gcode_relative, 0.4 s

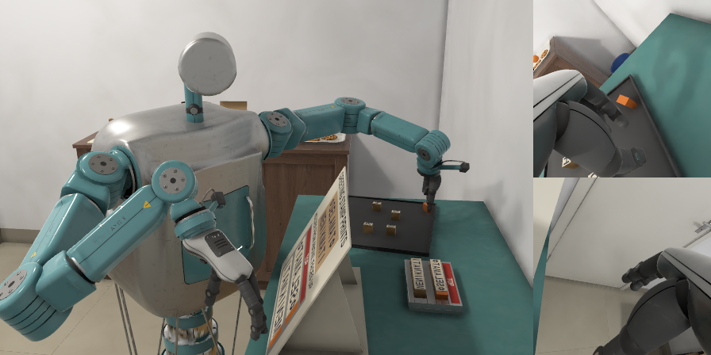R 468 -239 176, 0 0 -100, 100 0 0, 96, tips 15 -12 123, 21 106 124, 4 106 125. L 331 627 69, -2 -2 -100, 53 -85 1, 18, tips 15 -24 124, 15 -70 125, 7 -44 74. Base. Camera 1032 -710 650, -68 66 -32, 71 71 -3

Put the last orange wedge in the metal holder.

T2 G91 G1 X-26.0 Y52.4 Z-1.3 A-4.5 B6.7 C19.8 S17.1
